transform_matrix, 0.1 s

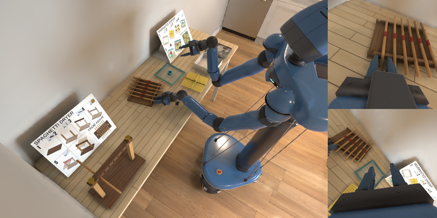R 611 -269 318, 81 -8 -57, 40 -63 66, 44. L 724 -20 31, 82 -3 -57, -3 -100 0, 26. Base. Camera 468 904 1234, 12 -58 -81, -97 -25 4
right matrix: 0.417 0.403 0.815 0.611 0.770 -0.633 -0.081 -0.269 0.483 0.661 -0.574 0.318; gripper: 0.044
left matrix: 0.575 -0.033 0.818 0.724 -0.017 -0.999 -0.028 -0.020 0.818 0.002 -0.575 0.031; gripper: 0.026
base: 0.000 0.000 0.000

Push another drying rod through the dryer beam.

left matrix: 0.574 -0.033 0.818 0.724 -0.017 -0.999 -0.029 -0.020 0.819 0.003 -0.574 0.029
